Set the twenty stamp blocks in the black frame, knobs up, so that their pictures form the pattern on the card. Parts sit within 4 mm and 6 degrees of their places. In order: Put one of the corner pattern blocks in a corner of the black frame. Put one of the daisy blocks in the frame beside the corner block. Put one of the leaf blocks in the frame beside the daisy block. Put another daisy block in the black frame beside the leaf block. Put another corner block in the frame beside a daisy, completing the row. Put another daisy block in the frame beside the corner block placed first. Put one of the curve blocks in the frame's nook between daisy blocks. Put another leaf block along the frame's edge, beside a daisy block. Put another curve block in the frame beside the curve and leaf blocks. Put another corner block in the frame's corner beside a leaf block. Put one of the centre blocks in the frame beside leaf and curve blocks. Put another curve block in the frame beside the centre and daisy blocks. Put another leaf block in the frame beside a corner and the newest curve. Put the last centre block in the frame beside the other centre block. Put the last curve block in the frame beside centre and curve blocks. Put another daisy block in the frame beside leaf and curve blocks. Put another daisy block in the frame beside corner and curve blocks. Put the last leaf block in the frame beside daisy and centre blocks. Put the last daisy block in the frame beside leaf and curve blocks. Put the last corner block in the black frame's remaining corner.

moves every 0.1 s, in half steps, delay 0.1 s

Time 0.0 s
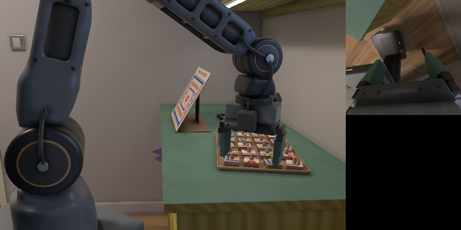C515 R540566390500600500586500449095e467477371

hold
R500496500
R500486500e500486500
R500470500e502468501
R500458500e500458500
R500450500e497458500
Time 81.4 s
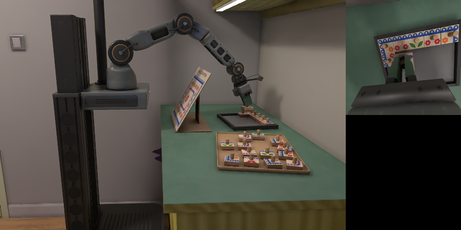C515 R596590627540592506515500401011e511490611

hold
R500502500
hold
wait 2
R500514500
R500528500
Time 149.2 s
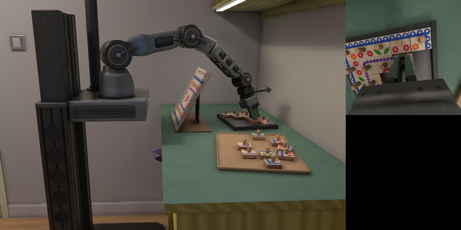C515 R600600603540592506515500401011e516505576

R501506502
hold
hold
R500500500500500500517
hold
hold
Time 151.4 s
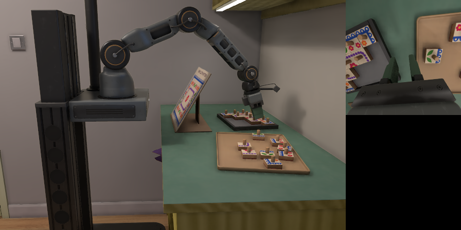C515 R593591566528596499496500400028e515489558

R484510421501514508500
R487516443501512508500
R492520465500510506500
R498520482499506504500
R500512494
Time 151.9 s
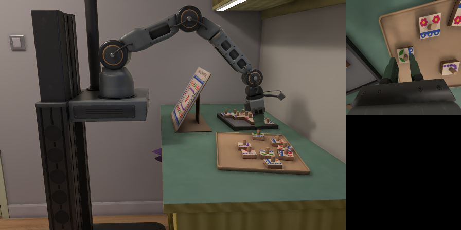C515 R590595547521598497484500401028e516489549

R499504498
hold
hold
hold
R500510500
R500520500
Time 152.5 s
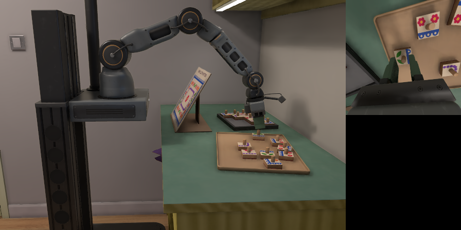C515 R590597547520598496483500401028e516491549

R500524500
R500522500
R500518500
R500512500
hold
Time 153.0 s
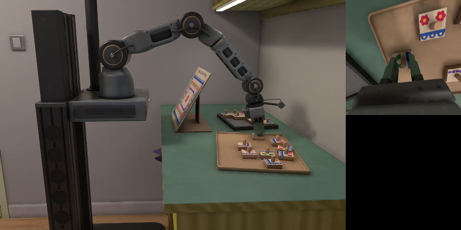C515 R590602547520598496483500401028e518495549

hold
hold
R500500500500500500472
hold
hold
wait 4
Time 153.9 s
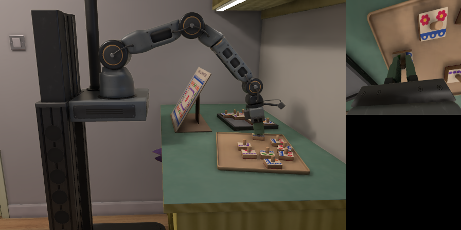C515 R589603547520598496483500401013e518495549

hold
R500492500
R500474500
R501452502500498500500
R501434508500494500500
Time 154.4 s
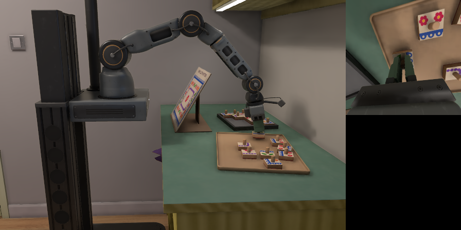C515 R589599547520598496483500401011e517493549

R506438532500488500500
R517462568500484500500
R525482593500484500500
R527494599500484500500
R527498599502482499500
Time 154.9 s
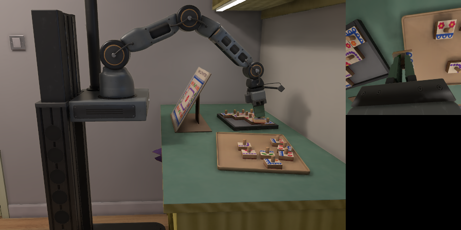C515 R593588562520598499496499400011e515488555

R525502601502482499500
R523504594500484500500
R519504582500484500500
R517508562502484499500
R512512542502488499500
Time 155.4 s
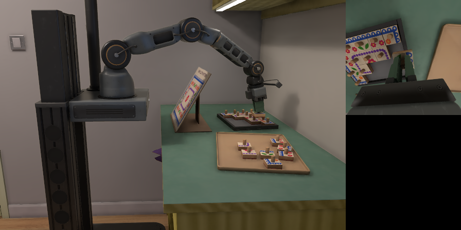C515 R600589587520598502512500401011e517498567

R508512523500494500500
R503508509
R499506503
hold
R500500500
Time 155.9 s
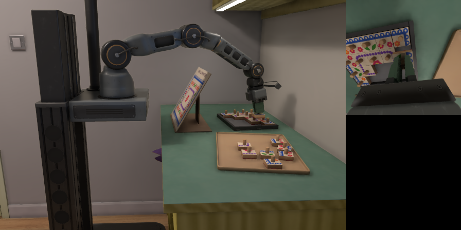C515 R601591592520598503516500401011e518504570

hold
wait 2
R500514500
R502528499
R502536499
R502532499
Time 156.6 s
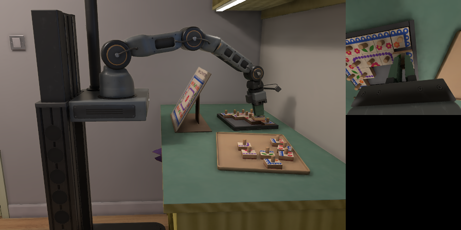C515 R601595592520598503516500401011e518507570

R500528500
R500524500
R503514501
R507506502
R504506501
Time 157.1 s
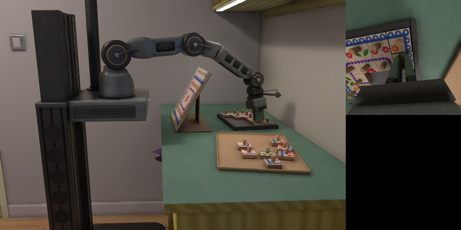C515 R602601592520598503516500401011e519512570

R502506499
hold
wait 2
R502500499500500500517
hold
hold
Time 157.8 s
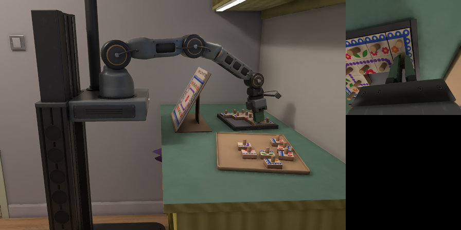C515 R602602592520598503516500401011e519514570

hold
hold
hold
R500490500
R498472501
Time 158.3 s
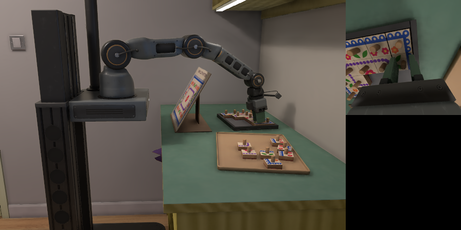C515 R602602592520598503516500401028e519514570

R494458487500494500500
R487454466500482500500
R480462439501472502500
R470480415499466503500
R463496403499464503500
